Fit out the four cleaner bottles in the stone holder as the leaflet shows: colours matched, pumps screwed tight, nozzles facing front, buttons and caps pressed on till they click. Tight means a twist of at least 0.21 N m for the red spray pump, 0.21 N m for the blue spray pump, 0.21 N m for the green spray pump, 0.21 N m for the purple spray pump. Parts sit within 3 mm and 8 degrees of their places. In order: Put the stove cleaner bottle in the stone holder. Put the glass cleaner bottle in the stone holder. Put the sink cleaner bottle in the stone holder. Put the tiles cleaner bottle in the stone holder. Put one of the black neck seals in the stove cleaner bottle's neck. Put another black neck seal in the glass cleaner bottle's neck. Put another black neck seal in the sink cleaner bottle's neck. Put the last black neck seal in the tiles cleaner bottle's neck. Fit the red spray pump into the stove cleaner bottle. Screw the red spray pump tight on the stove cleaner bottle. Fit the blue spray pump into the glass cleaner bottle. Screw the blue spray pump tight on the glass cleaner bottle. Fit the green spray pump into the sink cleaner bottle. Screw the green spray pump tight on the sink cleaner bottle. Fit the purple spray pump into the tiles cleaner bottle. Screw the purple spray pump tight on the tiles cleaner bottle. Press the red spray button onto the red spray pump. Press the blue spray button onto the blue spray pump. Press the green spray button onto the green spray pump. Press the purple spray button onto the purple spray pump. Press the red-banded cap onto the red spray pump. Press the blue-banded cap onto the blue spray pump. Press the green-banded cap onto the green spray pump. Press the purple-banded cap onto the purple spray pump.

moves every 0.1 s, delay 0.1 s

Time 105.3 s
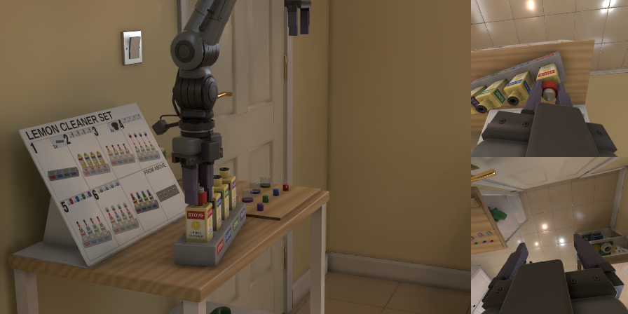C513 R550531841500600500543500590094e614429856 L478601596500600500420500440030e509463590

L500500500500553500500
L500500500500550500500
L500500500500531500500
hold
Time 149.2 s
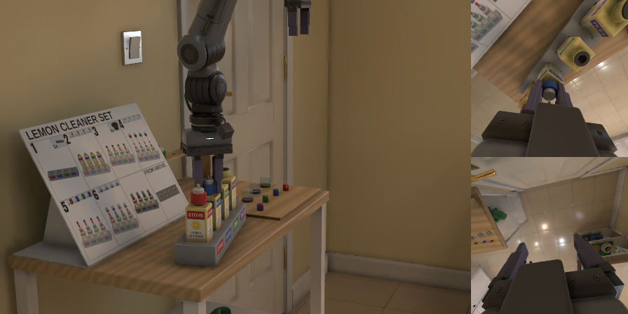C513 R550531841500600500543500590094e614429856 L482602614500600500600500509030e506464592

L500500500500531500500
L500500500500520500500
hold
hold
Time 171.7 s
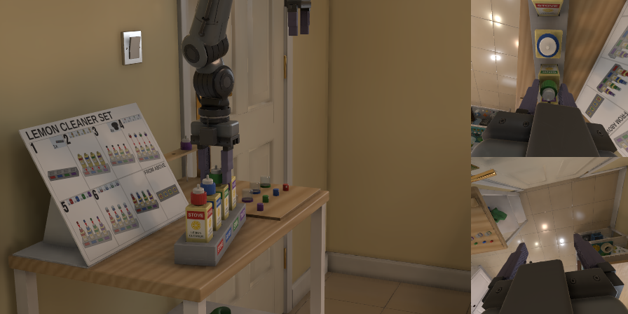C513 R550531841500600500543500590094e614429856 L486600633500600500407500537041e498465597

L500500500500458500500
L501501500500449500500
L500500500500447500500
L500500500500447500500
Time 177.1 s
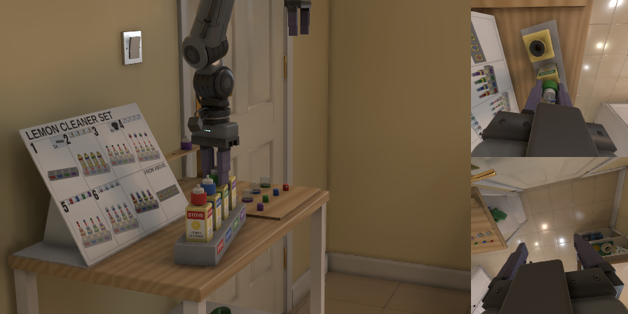C513 R550532841500600500543500590094e614429856 L486601633500600500558500419030e500467597

L501500501501553500500
L501500501501553500500
L501500501501553500500
L501500501501553500500
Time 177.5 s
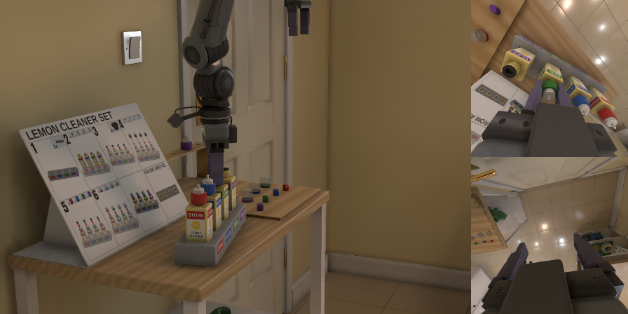C513 R550532841500600500543500590094e614429856 L486601633500600500491500400030e500466597

L501500501501553500500
L500500501500553500500
L500500501500553499500e496497502
L500500500501553499500
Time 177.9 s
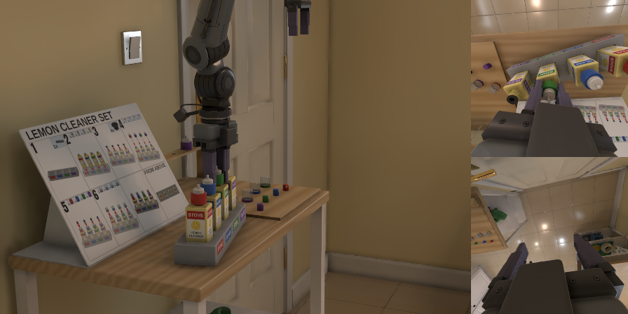C513 R550531841500600500543500590094e614429856 L486601633500600500416500446030e499466597

L500500500501553500500
L500500500501553500500
L500500500500553500500
L500500500500549500500
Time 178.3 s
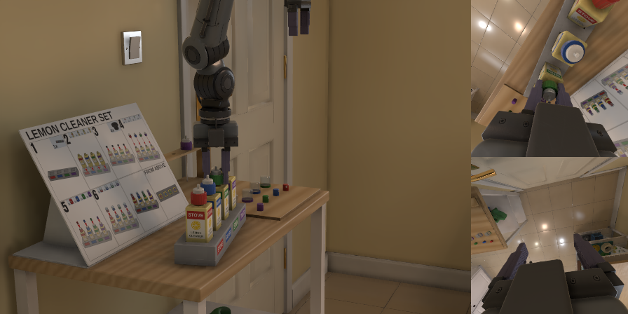C513 R550532841500600500543500590094e614429856 L486601633500600500401500514030e499466597

L500500501500531500500
hold
hold
L500500500501500500500
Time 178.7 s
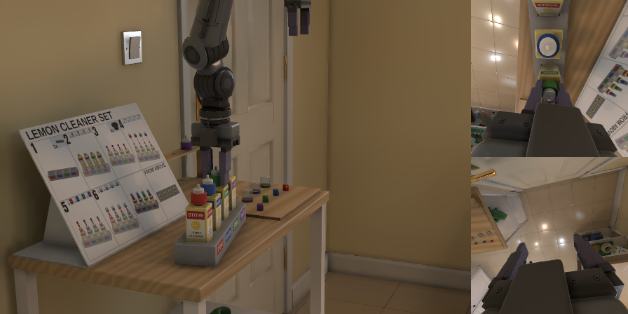C513 R550532841500600500543500590094e614429856 L486601633500600500408500540030e498466598

hold
hold
L500500501500500500511
hold
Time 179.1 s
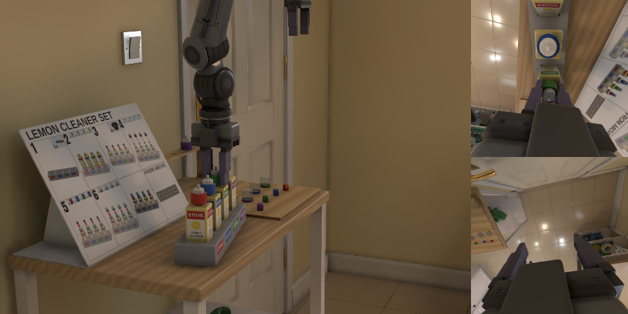C513 R550532841500600500543500590094e614429856 L486601633500600500408500540030e498466598

hold
hold
hold
hold
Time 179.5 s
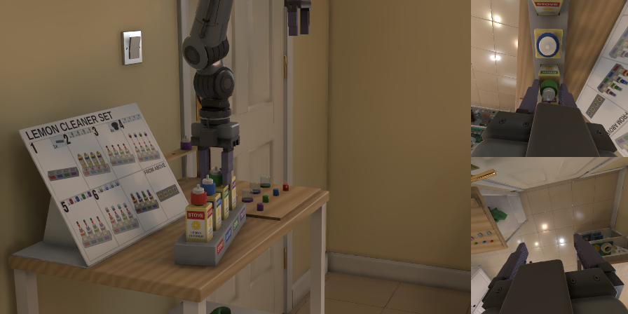C513 R550531841500600500543500590094e614429856 L486601633500600500408500540041e498466598

L500500499500496500500
L500500499500478500500
L500500500500458500500
L500500500500449500500
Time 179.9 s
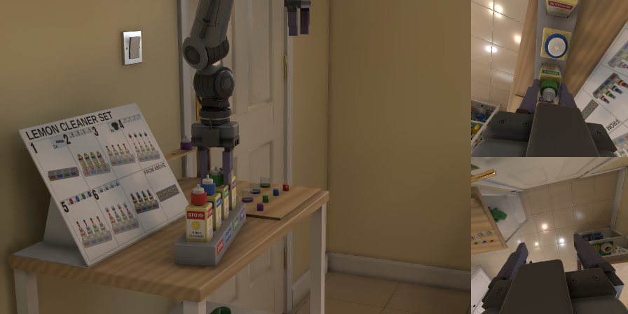C513 R550531841500600500543500590094e614429856 L486601633500600500400500498041e499466597

L500500500500447500500
L500500500500447500500
L500500500500447500500
L500500500500447500500
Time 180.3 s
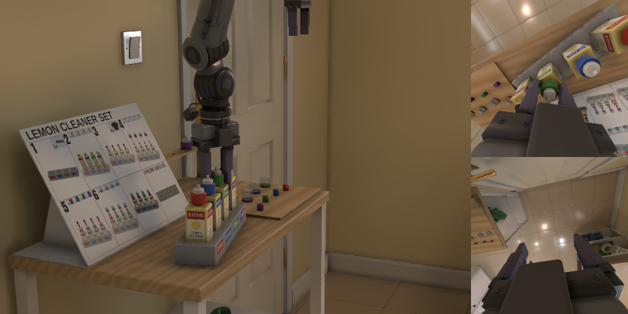C513 R550531841500600500543500590094e614429856 L486601633500600500426500433041e500467596

L500500500500447500500
L500500500500447500500
L500500500500447500500
L500500500500447500500e498499501
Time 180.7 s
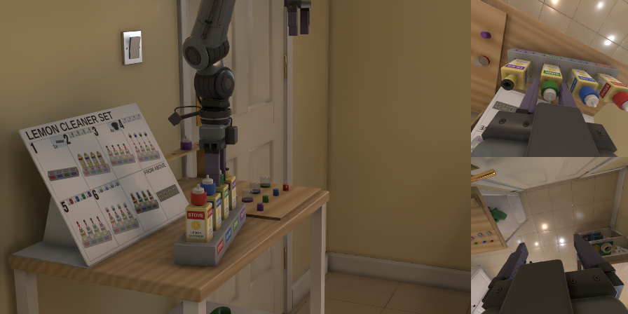C513 R550531841500600500543500590094e614429856 L486601633500600500508500400041e501467596

L500500500500447500500
L499500501500447500500
L501500499500447499500
L500500500500447500500
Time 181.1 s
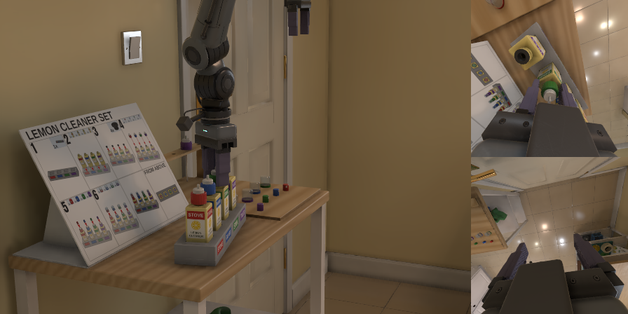C513 R550531841500600500543500590094e614429856 L486601633500600500571500429041e501467596

L500500500500447500500
L500500500500447500500
L500500500500447500500
L500500500500447500500
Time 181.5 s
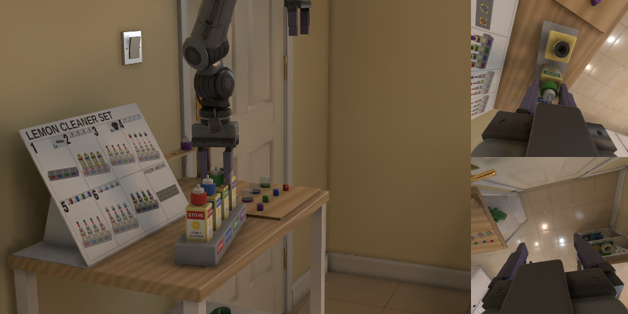C513 R550531841500600500543500590094e614429856 L486601633500600500600500503041e502468595

L500500500500447500500
L500500500500447500500
L500500500500447500500
L500500500500447500500e498499501
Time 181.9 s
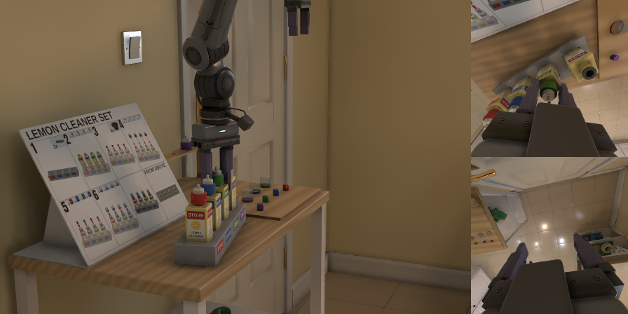C513 R550531841500600500543500590094e614429856 L486601633500600500567500574041e503468595

L500500499500447499500
L499500500501447500500
L501500500500447500500
L501500500500447500500
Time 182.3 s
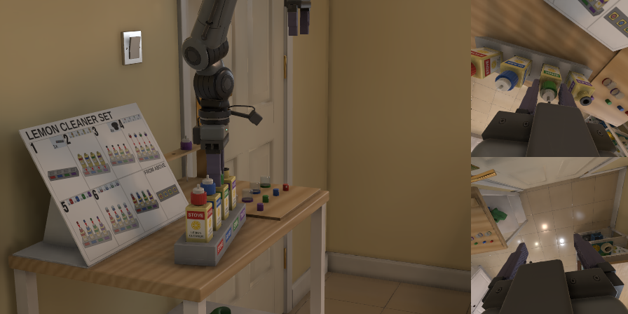C513 R550532841500600500543500590094e614429856 L486601633500600500492500600041e503468595

L499500501500451500500
L500500500500470500500
L500500500500489500500
hold
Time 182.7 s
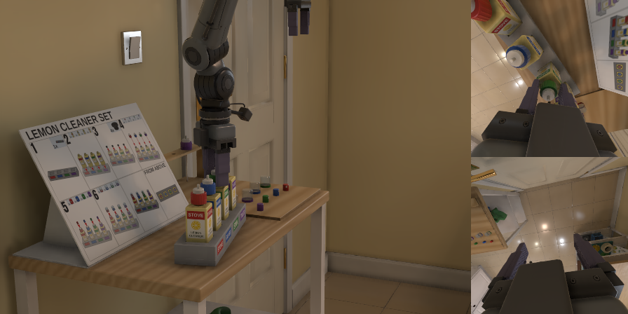C513 R550531841500600500543500590094e614429856 L486601633500600500447500585041e503469595

L500500500500500500473
hold
hold
hold
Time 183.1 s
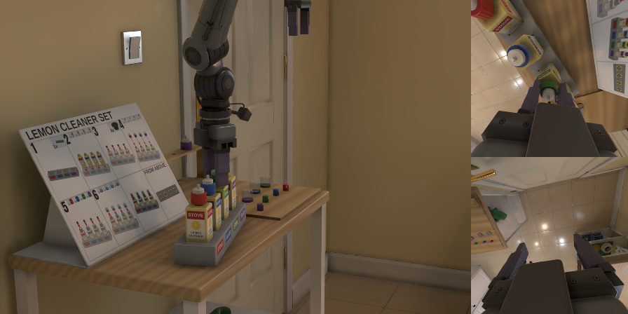C513 R550531841500600500543500590094e614429856 L486601633500600500447500585030e503469595

hold
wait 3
L500500500500522500500
L500500500500544500500
L499500500500551500500
